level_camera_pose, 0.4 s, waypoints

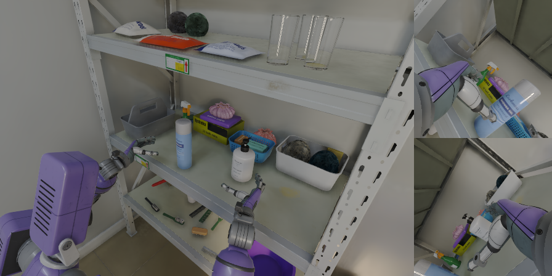R 140 570 649, -38 -1 93, 93 0 38, 96, tips 15 -23 116, 21 117 116, 4 119 116, -13 121 112. L -230 577 883, 95 7 31, 30 14 -94, 94, tips 15 8 124, 21 -101 125, 3 -102 126, -13 -102 122. Camera 1661, 1 51 86, 100 -3 0
R535642412462499593593500538096t500500500i500500500m500500500r500500500 L443644471595507531530514406094t500500500i500500500m500500500r500500500

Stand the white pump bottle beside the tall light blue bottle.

R543638436492539592598486514096t500496498i500504499m500502500 L442644471595507531530514406095
